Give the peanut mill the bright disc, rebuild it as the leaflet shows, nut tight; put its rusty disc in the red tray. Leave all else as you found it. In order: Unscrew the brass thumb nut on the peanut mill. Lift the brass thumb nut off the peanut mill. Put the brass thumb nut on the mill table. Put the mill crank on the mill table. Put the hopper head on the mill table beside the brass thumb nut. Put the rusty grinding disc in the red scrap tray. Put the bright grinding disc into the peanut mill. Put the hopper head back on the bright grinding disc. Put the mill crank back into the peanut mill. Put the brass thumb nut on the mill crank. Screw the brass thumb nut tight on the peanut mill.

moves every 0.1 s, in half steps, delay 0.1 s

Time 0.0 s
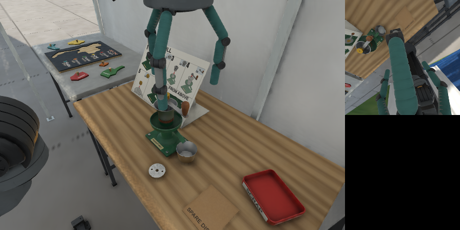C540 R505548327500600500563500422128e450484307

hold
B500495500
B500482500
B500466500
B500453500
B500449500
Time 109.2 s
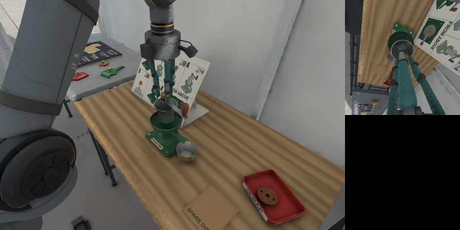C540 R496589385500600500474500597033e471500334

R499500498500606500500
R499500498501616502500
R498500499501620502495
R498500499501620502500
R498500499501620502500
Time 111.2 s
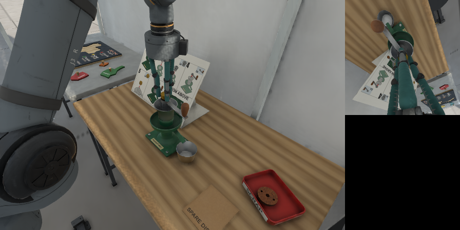C540 R496589385500600500424500435029e471499335

R502502501500618500500
R502502499500614500500
R502502499500602500500e501502496
R502502499500564500500
hold
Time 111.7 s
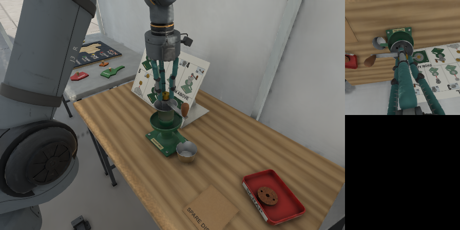C540 R496589385500600500406500534029e470498336

hold
hold
R502502499500478500510
R502502499500452500509
R502502499500418500500
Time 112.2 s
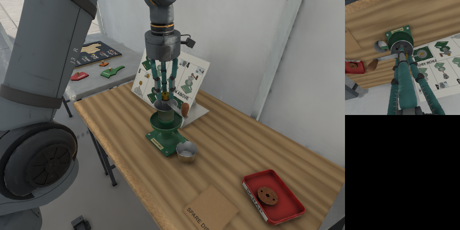C540 R496589385500600500408500538029e470498336

R501500502500394500500
R499498502500382500500
R498498501500380500500
R500500500500380500500
R500500500502380499500
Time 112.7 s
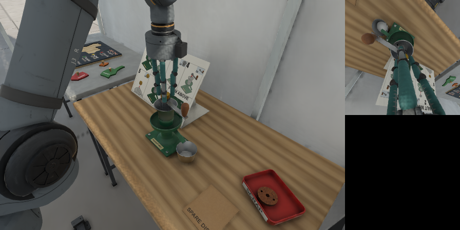C540 R496589385500600500409500457038e471499336

R500500500502380499500
R498500501500380500500
R498500501500380500500
R501500502500380500500
R500500500500382500500e503508497
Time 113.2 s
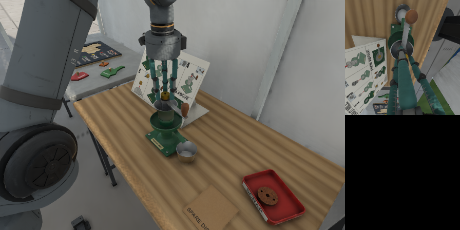C540 R496589386500600500510500400038e471499335

R499500498499380498500
R499500498500382500500
R498498501500380500500
R501500502500382500500
R500500500500382500500
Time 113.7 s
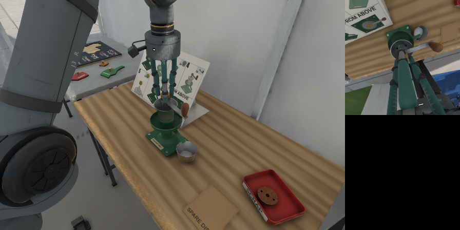C540 R496589385500600500594500465038e471499335

R499500498500380500500
R499500498499382498500
R500500500499382498500
R500500500500380500500
R502500499500382500500
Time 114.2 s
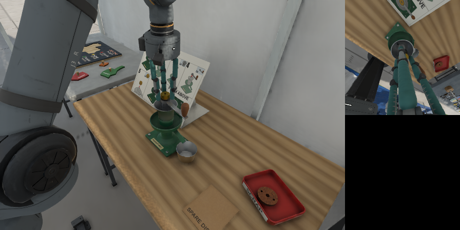C540 R496589385500600500573500568038e471499335

R502500499500382500500
R502500499499386498500
R500500500499400498487
R500500500500458500500e503506497
R500500500500524500500
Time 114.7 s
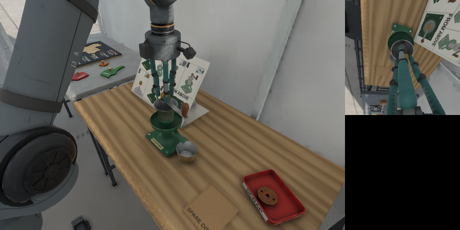C540 R496589385500600500478500597037e471499335

R499500498500576500500
R498500499500606500500
R498500499501620502495
R498500499501620502500
R498500499501620502500
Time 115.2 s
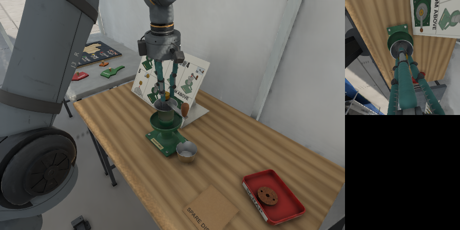C540 R497589385501600500542499591029e471499334

R496500501501620502500
R496500501501620502500e502504499
R496500501501618502500
R499500502501620502500
R499500502501620502500
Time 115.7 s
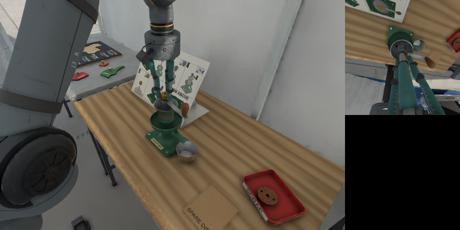C540 R496589385501600500600499502029e471500335

R499500502502618501500
R499500502502618501500
R499500502502620499500
R501500504502620499500
R501500504502620499500e501504498
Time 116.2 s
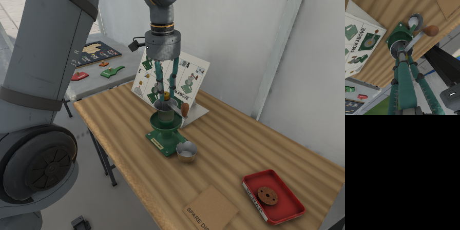C540 R496589385500600500546499411029e471499335

R501500504502618499500
R502500501502620499500
R502500501502620499500
R502500501500620500500
R502500501500618500500
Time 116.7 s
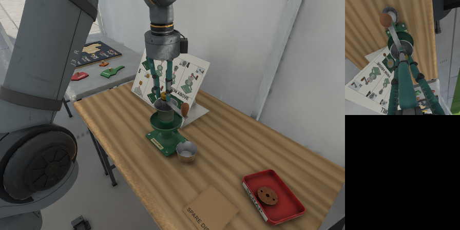C540 R496589385500600500449500414029e471499335

R502500499502620499500
R502500499502620499500
R502500499500616500500
R501500498498598501510
R501500498500540500509
